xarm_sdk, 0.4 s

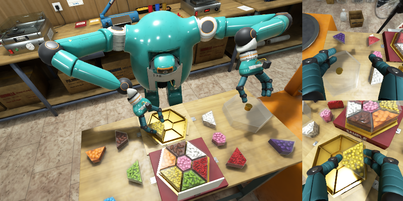R 441 -83 75, 43 52 -74, 70 -70 -8, 50, tips 0 -34 145, 12 34 147, -12 33 147. L 445 321 199, 64 12 -76, 18 -98 0, 79, tips 0 49 145, 12 -48 146, -12 -48 146. Camera 858 -94 683, -69 0 -72, 9 99 -9
right.set_servo_cartesian([441.0, -83.0, 74.7, -173.7, -41.7, 40.8])
right.set_gripper_position(338)
right.move_thumb(0.0, -33.6, 145.1)
right.move_index(11.5, 33.8, 146.5)
right.move_middle(-11.5, 33.5, 146.5)
left.set_servo_cartesian([445.4, 320.7, 199.2, -179.9, -40.4, 10.5])
left.set_gripper_position(535)
left.move_thumb(0.0, 48.9, 145.3)
left.move_index(11.5, -47.6, 146.3)
left.move_middle(-11.5, -47.6, 146.3)

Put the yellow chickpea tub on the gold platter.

right.set_servo_cartesian([444.1, -82.6, 53.2, -174.5, -42.0, 41.1])
right.set_gripper_position(238)
right.move_thumb(0.0, -24.9, 143.5)
right.move_index(11.5, 27.3, 145.7)
right.move_middle(-11.5, 26.6, 145.5)
left.set_servo_cartesian([445.4, 320.9, 199.5, -179.9, -40.4, 10.5])
left.set_gripper_position(538)
left.move_thumb(0.0, 49.2, 145.2)
left.move_index(11.5, -47.7, 146.3)
left.move_middle(-11.5, -47.7, 146.3)
